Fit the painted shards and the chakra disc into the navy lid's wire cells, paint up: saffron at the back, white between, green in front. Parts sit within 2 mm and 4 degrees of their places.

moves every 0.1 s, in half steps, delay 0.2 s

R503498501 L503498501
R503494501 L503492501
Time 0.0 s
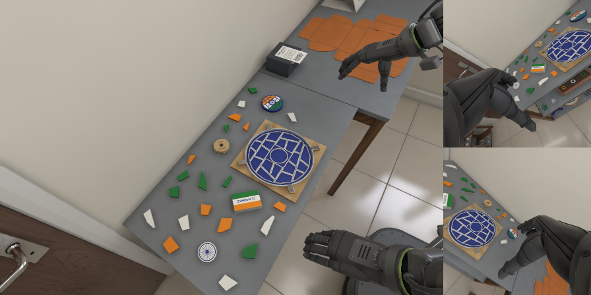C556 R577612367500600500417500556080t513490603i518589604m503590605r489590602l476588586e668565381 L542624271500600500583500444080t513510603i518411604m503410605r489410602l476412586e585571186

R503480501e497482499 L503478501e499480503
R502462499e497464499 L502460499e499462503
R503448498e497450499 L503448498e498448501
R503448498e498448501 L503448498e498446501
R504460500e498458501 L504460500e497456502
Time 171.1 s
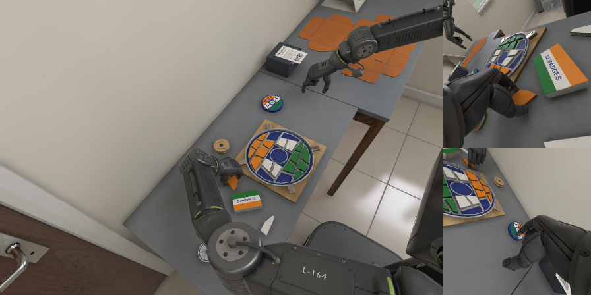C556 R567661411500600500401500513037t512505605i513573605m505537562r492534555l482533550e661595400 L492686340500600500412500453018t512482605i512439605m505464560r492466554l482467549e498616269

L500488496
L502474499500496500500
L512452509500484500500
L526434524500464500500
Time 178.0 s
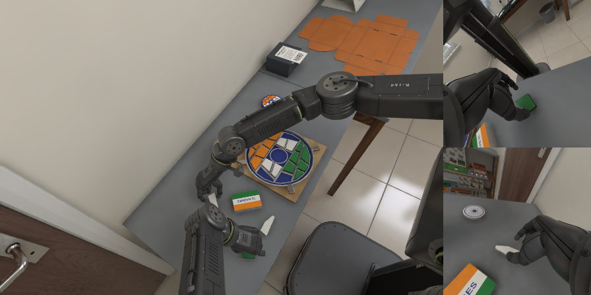C556 R476679323510594468404500473017t513518604i513560605m505537563r492534556l482533550e564619363 L502679283500600500402500518030t512490604i512431605m505464562r492466555l483467550e493598228

hold
hold
R505498501 L504498502
L505498504
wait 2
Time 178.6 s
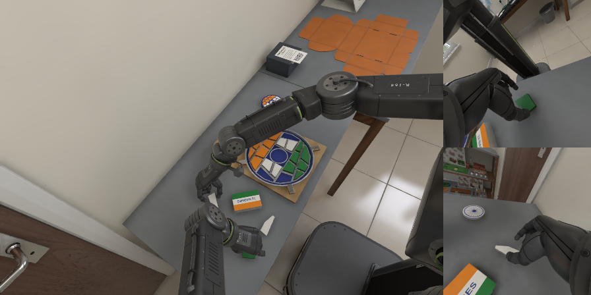C556 R476679323509594468404500473017t513518604i513560605m505537563r492534556l482533550e564619363 L502679283500600500402500518030t512490604i512431605m505464562r492466555l483467550e493598229

hold
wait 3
L502522499
L503544498
L503548498
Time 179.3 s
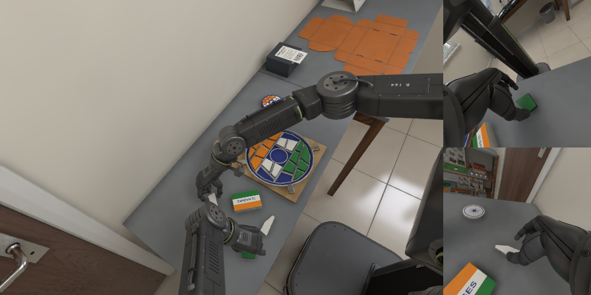C556 R476679323509594468404500473017t513518604i513560605m505537563r492534556l482533550e564619363 L502679284500600500402500518030t512490604i512431605m505464562r492466555l483467550e492598229

L503534498t500496500i500503500
L502516499t500494500i500505500
R504496500 Li500505500
L503500501t500495500i500505500
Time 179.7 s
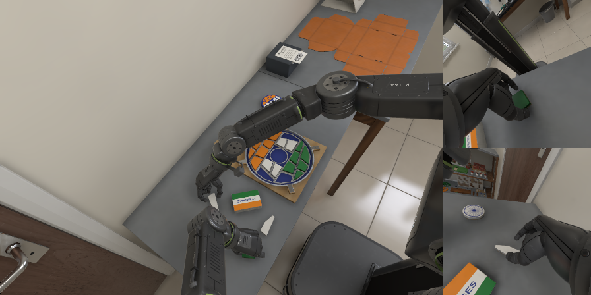C556 R476679324509594468404500473017t513518604i513560605m505537563r492534556l482533550e564619363 L502686283500600500402500518028t512489604i512433605m505464562r492466555l483467550e492602230

Lt500496500i500504500
Lt501500500i501500500
L503496501t501499500i501501500m500500499r499500499l500500499
L503488501t500498500i500503500
L504474502501496502500m500500498r500500498l500500498
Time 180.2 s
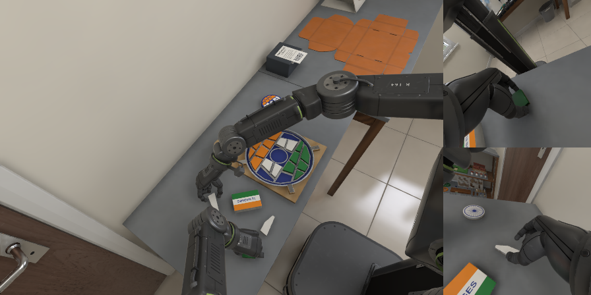C556 R476679324509594468404500473017t513518604i513560605m505537563r492534556l482533550e564619363 L502686283500600500402500518022t513485605i513436605m505464562r492466555l483467550e492602231

L509452511500484500500
L516436523500466500500t500497500
L528432544500438500500e504472472
L539440563500414500500t500497499e506474471
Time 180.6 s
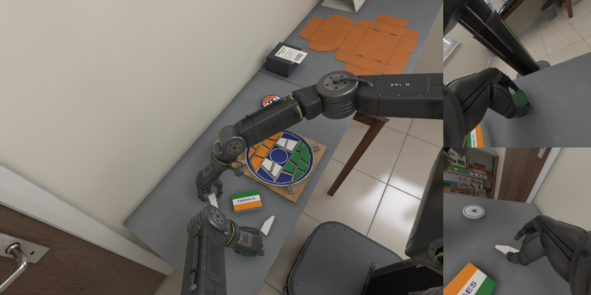C556 R476679323509594468404500473017t513518604i513560605m505537563r492534556l482533550e564619363 L503682284500600500401500513022t512485605i512437605m505464560r492466553l482467548e493601229

L549460578500392500500e506482475
L554476587500380500500e507484480
L553490585502378499500
L550496580503384501500e499486505
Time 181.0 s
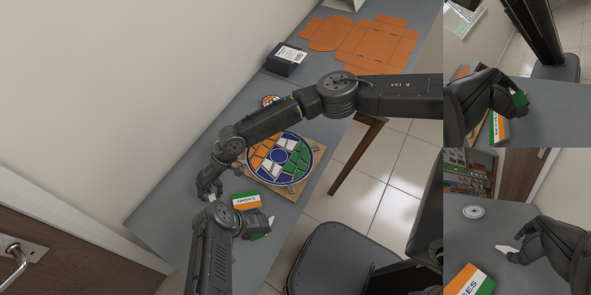C556 R476679324510594468404500473017t513518604i513560605m505537563r492534556l482533550e564619364 L509673295499600499406499465021t512484604i512437605m505464560r492466553l482467548e494596224

L548498574504394500500e494482522
L547496568504406500500e493508523
Re498500497 L548496565505414497500e494544522
L546498566504412500500e497584523
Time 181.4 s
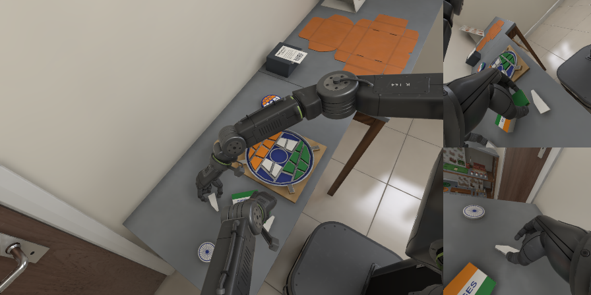C556 R477679323510594468404500473017t513518604i513560605m505537563r492534556l482533550e564618363 L517672309499600498453497412021t512484604i512437605m505464560r492466553l482467548e493593226

L547500576503398501500e499610554
L550498589504380502500e501616597
L555500597506368503500e508600651
L560504602506366503500e515542707
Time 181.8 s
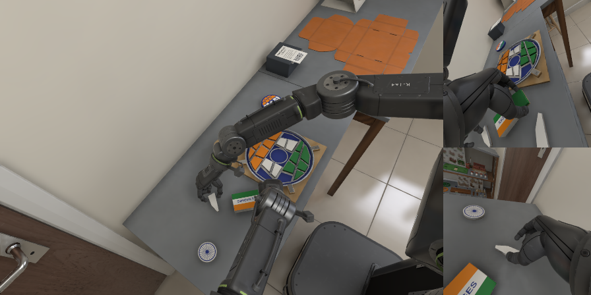C556 R476679323509594468404500473017t513518604i513560605m505537563r492534556l482533550e564618363 L524673318500600496496496400021t512484604i512437605m505464560r492466553l482467548e493603230

L561512596506374503500e533428764
L551522582503390505500e564362773
L533528560502412508500e584362725
L517530541501436509500e581416652
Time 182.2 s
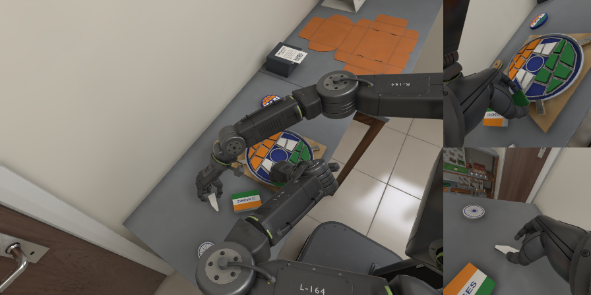C556 R476679324510594467404500473017t513518604i513560605m505537563r492534556l482533550e564618363 L534675336503600499570497428021t512484604i512437605m505464560r492466553l482467548e496605272

L509524523501464506500e559460588
L505518509499484503500e534480545
hold
hold
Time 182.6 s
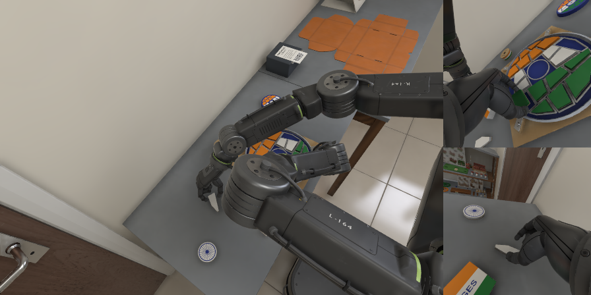C556 R477679324509594467404500473017t513518604i513560605m505537563r492534556l482533550e564618363 L536680341500600500587500451021t512484604i512437605m505464560r492466553l482467548e507594292

L502500499
hold
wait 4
L501500497
hold
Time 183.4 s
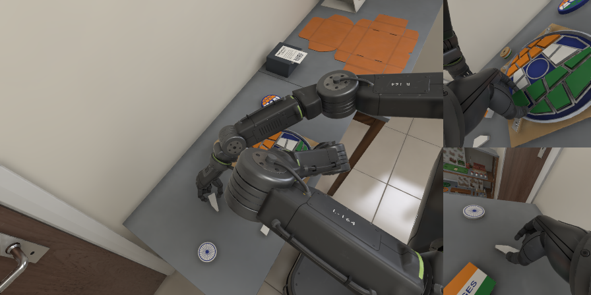C556 R477679324509594468404500473017t513518604i513560605m505537563r492534556l482533550e564618363 L536680341500600500587500451021t512484604i512437605m505464560r492466553l482467548e508593293

hold
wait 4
R503520498 L500500500
R503540498498498501500 L498504501
R503546498 L498506501
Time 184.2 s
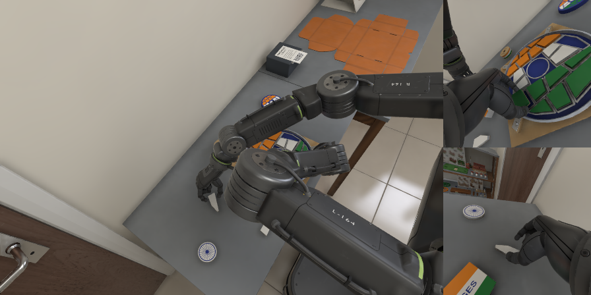C556 R477679324509594468404500473017t513518604i513560605m505537563r492534556l482533550e564618363 L536680341500600500587500451021t512484604i512437605m505464560r492466553l482467548e508593293

R503534498t500502500i500499500 L500506500t500498500
R502518499t500504500i500497500 Lt500499500i500501500
Rt500504500 Lt500501500i500499500
Rt500504500i500497500 Lt500501500i500498500
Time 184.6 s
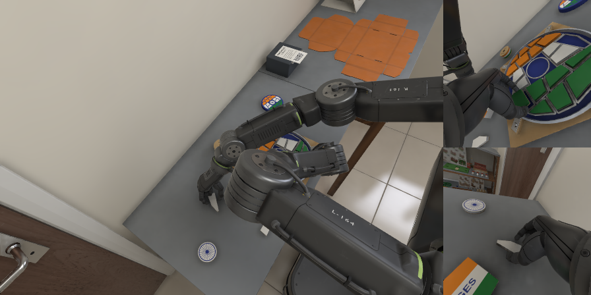C556 R477686323510594467404500472017t513519604i513560605m505537563r492534556l482533550e564623360 L536681341500600500587500451021t512485604i512437605m505464560r492466553l482467548e508594293

Rt500504500i500497500 Lt500502500i500498500
Rt500504500 Lt500503500i500497500
Rt500504500i500497500 Lm500500501r500500501l500500501
Rt499504500i499497500 Lm500500502
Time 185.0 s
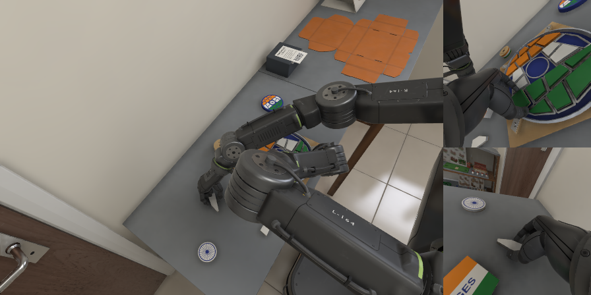C556 R477686323509594467404500472010t513523604i513556605m505537563r492534556l482533550e564623359 L536681341500600500587500451024t512486604i512435605m505464560r492466553l482467548e508594293

Rt499500500i499499500 Lr500500502l500500501
Rt499502499i500499500m500500499r500500499 Ll500500501
R503498498m500500498r500500498l501500499 L502498499
R503488498t500504499i501498499 L502488499
R505474501500498500500m500500498 L501476497t500497500i500503500m500500501
